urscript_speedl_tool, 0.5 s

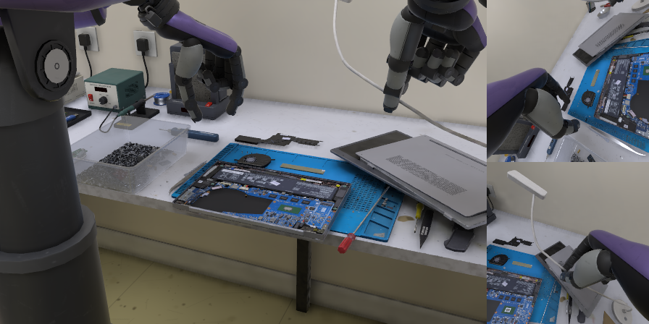R 270 343 957, -26 96 14, 59 4 80, 0, tips 25 71 217, 31 93 219, 11 77 111, -17 72 100, -38 72 90. L -82 443 1195, 0 100 0, -91 0 -42, 36, tips 26 -38 217, 26 -125 219, 11 -76 130, -17 -70 115, -37 -68 104. Camera 577, -1 44 90, 100 3 0

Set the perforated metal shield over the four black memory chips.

speedl(in_tool([0.000, -0.001, -0.001, 0.01, 0.01, 0.00]), a=5) # right
rq_move(255) # right
set_thumb([-0.003, -0.001, 0.000]) # right
set_index([-0.001, -0.002, 0.000]) # right
set_middle([0.001, 0.003, -0.002]) # right
set_ring([-0.001, 0.006, -0.006]) # right
set_little([0.000, 0.000, 0.000]) # right
speedl(in_tool([0.004, -0.003, 0.002, 0.00, 0.00, 0.02]), a=5) # left
rq_move(191) # left
set_thumb([0.000, 0.014, 0.000]) # left
set_index([0.001, -0.014, 0.000]) # left
set_middle([0.000, 0.000, 0.000]) # left
set_ring([0.000, 0.000, 0.000]) # left
set_little([0.000, 0.000, 0.000]) # left
